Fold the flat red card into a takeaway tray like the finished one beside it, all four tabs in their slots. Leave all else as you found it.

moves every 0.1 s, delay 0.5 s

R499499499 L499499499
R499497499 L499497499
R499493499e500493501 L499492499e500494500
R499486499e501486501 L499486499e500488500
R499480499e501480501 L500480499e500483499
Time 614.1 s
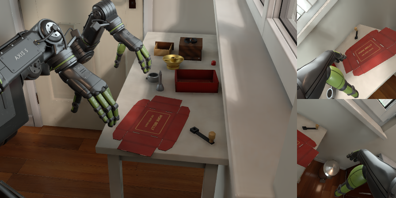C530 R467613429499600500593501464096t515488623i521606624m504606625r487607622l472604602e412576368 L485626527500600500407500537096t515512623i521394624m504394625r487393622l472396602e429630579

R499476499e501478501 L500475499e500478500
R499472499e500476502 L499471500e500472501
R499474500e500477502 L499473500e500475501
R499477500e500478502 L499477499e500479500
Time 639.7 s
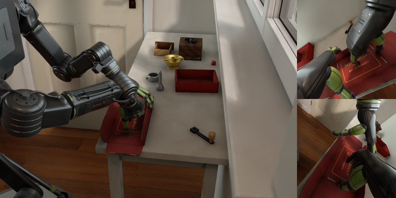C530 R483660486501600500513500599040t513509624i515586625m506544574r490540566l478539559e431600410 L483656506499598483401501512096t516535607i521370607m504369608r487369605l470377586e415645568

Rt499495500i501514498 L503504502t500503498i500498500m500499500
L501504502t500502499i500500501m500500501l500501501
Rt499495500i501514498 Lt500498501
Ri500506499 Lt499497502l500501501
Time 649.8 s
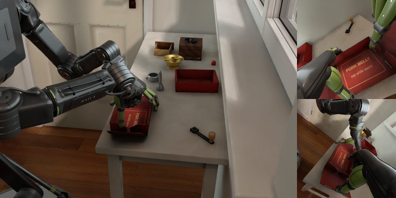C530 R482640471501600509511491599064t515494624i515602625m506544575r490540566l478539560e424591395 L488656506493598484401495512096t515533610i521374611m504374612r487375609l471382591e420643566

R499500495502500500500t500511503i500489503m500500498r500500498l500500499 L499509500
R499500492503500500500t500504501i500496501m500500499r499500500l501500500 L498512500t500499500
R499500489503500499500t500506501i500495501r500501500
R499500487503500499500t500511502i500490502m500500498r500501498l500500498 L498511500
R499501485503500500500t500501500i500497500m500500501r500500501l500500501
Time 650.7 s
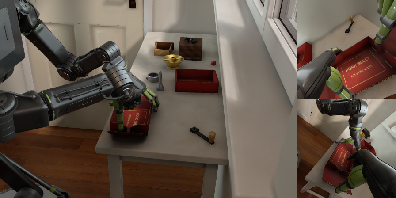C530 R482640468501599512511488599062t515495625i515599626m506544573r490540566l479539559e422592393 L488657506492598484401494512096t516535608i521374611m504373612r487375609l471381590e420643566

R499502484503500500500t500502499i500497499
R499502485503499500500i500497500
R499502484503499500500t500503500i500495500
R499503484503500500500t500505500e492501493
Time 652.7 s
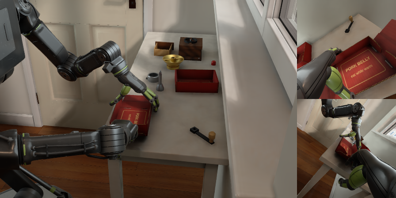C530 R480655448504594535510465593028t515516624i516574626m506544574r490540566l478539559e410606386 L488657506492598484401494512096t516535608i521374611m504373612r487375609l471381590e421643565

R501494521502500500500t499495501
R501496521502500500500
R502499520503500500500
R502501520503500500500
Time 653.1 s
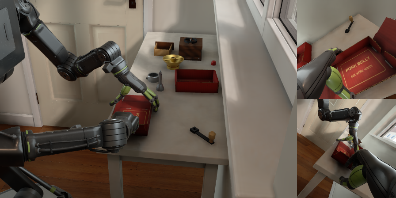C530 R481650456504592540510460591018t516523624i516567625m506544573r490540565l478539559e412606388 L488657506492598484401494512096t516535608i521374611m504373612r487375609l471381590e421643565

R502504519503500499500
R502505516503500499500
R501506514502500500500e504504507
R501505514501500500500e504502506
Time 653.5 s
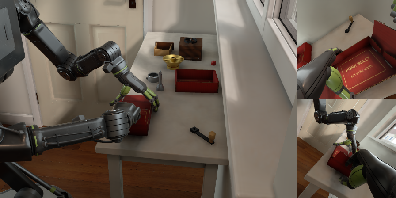C530 R482647464504590543510457590022t515521624i515572625m506544574r490540566l479539559e414607391 L488657506492598484401494512096t516535608i521374611m504373612r487375609l471381590e421643565

R501505514i499504500
R501506511499500500500i499504500
R501507509495500501500
R501507507489500501500
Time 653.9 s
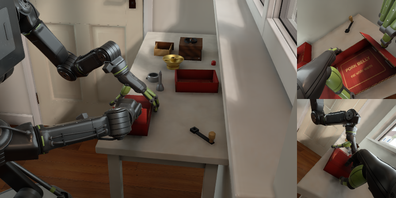C530 R483649472505588547509453588021t515521624i515570625m506544574r490540566l479539559e416610395 L488657506492598484401494512096t516535608i521374611m504373612r487375609l471381590e421643565

R501507505485500501500
R500507504485500501500
R500508504487500501500t500503500i501498500
R500507501490500501500t500508499i501493499m500500499r500500499l500500499
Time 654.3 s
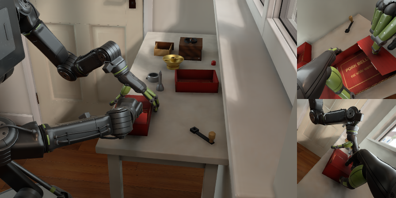C530 R483651477505588548509452587022t515521624i515573625m506544574r490540566l479539559e418611397 L488657506492598484401493512096t516535608i521374611m504373612r487375609l471381590e421643565

R500505499493500501500m500500497r500500497l500500498
R500504498495500500500i501493499
R500503497497500500500t501503499m500500497l500501498e502494499
R499502496t501503500i501494500
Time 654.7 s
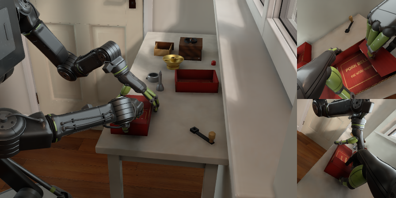C530 R483654479503595531510469595023t515521624i514575625m506544574r490540566l479539559e422606399 L488657506492598484401493512096t516535608i521374611m504373612r487375609l471381590e421643565

R499501496
R499500497t500502500i500494499r500500499
R500499497t500503500i500493499
R500499497
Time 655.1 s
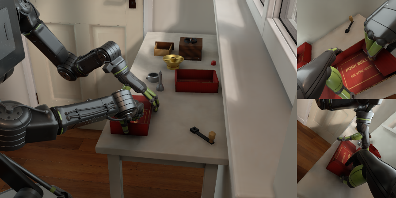C530 R483657479501598521510479597015t515527624i515572625m506544572r490540564l479539558e424603401 L488657506492598484401493512096t516535608i521374611m504373612r487375609l472381590e421643565

Rt500504499i501493499
R500499499t500505499i501491498r500501499l500500499
Rt500506499i501490498m500500499
Rt500506499i501490498m500500498r500501498l500500499
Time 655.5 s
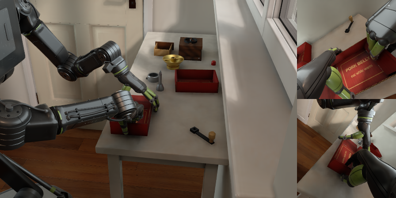C530 R483658477502598519510481598011t516530623i516569625m506544570r490540563l479540557e424602400 L488657506491598484401493512096t516535608i521374611m504373612r487375609l472381590e421643565

R500498500t500506498i501490497
Rt500508498i501488497l500500499
Rt501509497i502487496
Rt501510497i502487496
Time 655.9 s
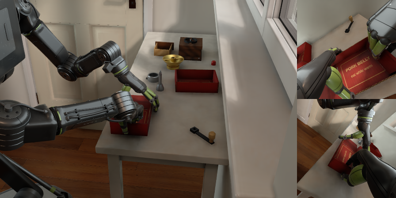C530 R483658476501598519510481598005t516535623i516566625m506544570r490540562l479540556e424602400 L488657506491598484401493512096t516535608i521374611m504373612r487375609l472381590e421643565

Rt501512496i502485495m500501499r499500499
R500499501t501513496l501500499
R500500501t501514495i502483495
Rt501516494i503482494m500500499r500501499
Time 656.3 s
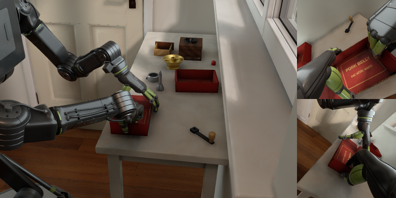C530 R483658476501598519510481598001t516537623i516563624m506544568r490541561l478540555e424602400 L488657506491598484401493512096t516535608i521374611m504373612r487375609l472381590e421643565

Rt501518493i503481493l500501499
Rt502519492i504480492m500500499r500501499
Rt502521492i504479492m500500499r500500499
Rt502522491i504478491r500500499l500500499
Ri503477490m500500499r500500499
Rt502523490i503476490
Rt502524489i503475489m500500499r500501499l501500499
Rt502525488i503474488m500501499r500501499
Rt503526488i505473488m500501499l500501499
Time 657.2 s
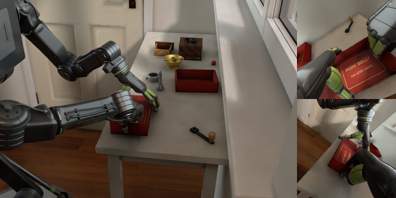C530 R483657477502598519510481598000t516538623i517561625m506544566r490542559l478541553e424602400 L488657506491598484401493512096t516535608i521374611m504373612r487375609l471381590e421643565

hold
hold
hold
R499500500507500499500
R499500498514500499500
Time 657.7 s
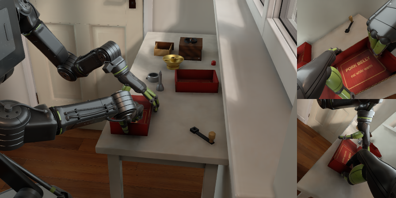C530 R483657477502598519510481598000t516538623i516561625m507544564r490543557l479541552e424602400 L488657506492598484401493512096t516535608i521374611m504373612r487375609l471381590e421643565

R499500498518500499500t503527487i504475488m500500499r500500499
R499500499517500498500
R499499501511500499500i504480490
Rt503523489
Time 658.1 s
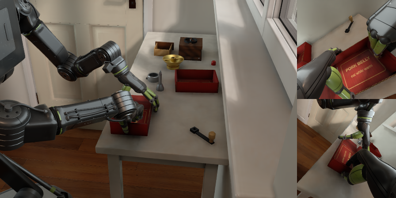C530 R483657477502598519510481598000t516538623i516560625m507545564r490543557l478542551e424602400 L488657506491598484401493512096t516535608i521374611m504373612r487375609l471381590e421643565

hold
R500498503500500500500
R500497504494500500500
R500497506487500501500
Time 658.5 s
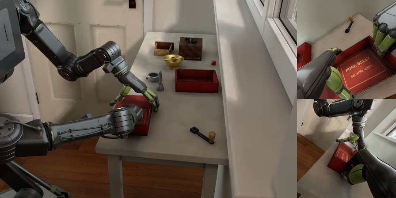C530 R483658476504592540510460591000t516540622i517556624m507545563r490543556l478542551e419611398 L488657506491598484401493512096t516535608i521374611m504373612r487375609l471381590e421643565

R500497506483500501500t503524488e515474503
R500497506484500501500e515473504
R500497504490500501500e510484504
R500498503
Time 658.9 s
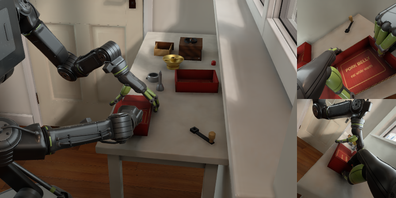C530 R483658476504591542510458590000t516541622i516556624m507545563r490543556l478542551e418612398 L488657506491598484401493512096t516535608i521374611m504373612r487375609l471381590e421643565

hold
hold
R500500502t503520491i504483492
R500502503t503518492i503485493
